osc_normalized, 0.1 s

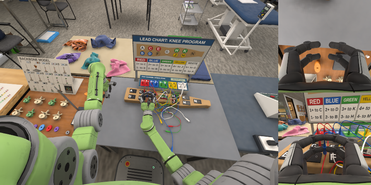R 579 0 862, 100 8 0, 8 -100 0, 0, tips 18 -6 131, 18 4 130, -18 10 129, -18 -10 129. L 552 302 845, 0 -1 -100, -100 -6 0, 19, tips 18 17 130, 18 -18 131, -18 -18 131, -18 18 131. Base. Camera 105 9 1543, 57 6 -82, 11 -99 0

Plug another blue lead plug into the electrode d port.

[0.001, -0.005, 0.000, 0.000, 0.000, 0.000, 1.00, 0.000, 0.000, 0.000, 0.000, 0.000, 0.000, 0.000, 0.000, 0.000, 0.000, 0.000, 0.000, 0.000, 0.000, 0.000, 0.000, 0.000, 0.000, 0.70, 0.000, 0.000, 0.000, 0.000, 0.000, 0.000, 0.000, 0.000, 0.000, 0.000, 0.000, 0.000, 0.000, 0.000, 0.000]
